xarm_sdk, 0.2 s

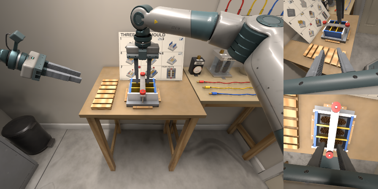R 633 -1 132, 0 0 -100, -2 -100 0, 40. L 589 281 177, 35 -74 -57, -90 -43 0, 40. Base. Head 0 40. Camera 140 3 458, 76 0 -65, 0 -100 0
right.set_servo_cartesian([633.3, -1.4, 132.2, 180.0, 0.2, -1.2])
right.set_gripper_position(263)
left.set_servo_cartesian([588.6, 281.1, 176.6, -179.7, -55.1, -64.9])
left.set_gripper_position(266)
base.move(0.0, 0.0, 0.0)
head.move(0.1, 40.1)

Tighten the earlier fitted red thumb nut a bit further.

right.set_servo_cartesian([655.5, -1.4, 132.2, 180.0, 0.3, 36.3])
left.set_servo_cartesian([588.7, 280.9, 176.6, -179.7, -55.1, -64.9])
base.move(0.1, -0.1, 0.0)
head.move(0.0, 40.1)
